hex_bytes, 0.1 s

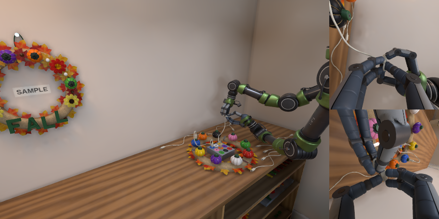R 419 453 1186, -48 78 -40, -46 -61 -64, 5, tips 0 -12 128, 12 10 131, -12 10 130. L 454 453 1175, -82 -8 57, 3 -100 -9, 0, tips 0 7 144, 12 -8 147, -12 -2 145. Base. Camera 630, -1 31 95, 100 3 0

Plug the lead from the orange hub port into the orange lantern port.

800800800800800800ED48007E180380082080480080F800800800800800800800FFF8007F17F18008007F3800800800800800800
